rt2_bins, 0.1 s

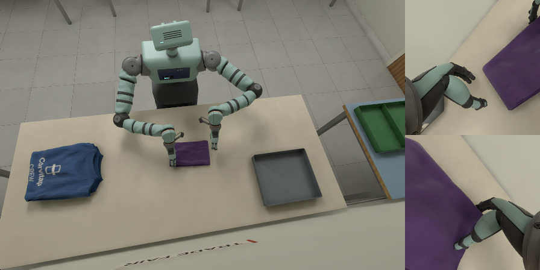R 584 -62 14, -2 0 -100, 100 -3 -2, 80, tips 13 -7 104, 18 86 105, 4 85 106. L 546 176 88, 0 0 -100, -100 0 0, 51, tips 13 -7 105, 18 -71 106, 3 -72 105. Base. Camera 955 -18 1202, -39 12 -92, 15 99 6

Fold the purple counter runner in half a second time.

0 128 128 128 128 128 128 0 128 127 128 128 129 128 127 130 128 128 128 128 128 128 128 92 128 128 128 128 128 128 128 128 128 128 128 128
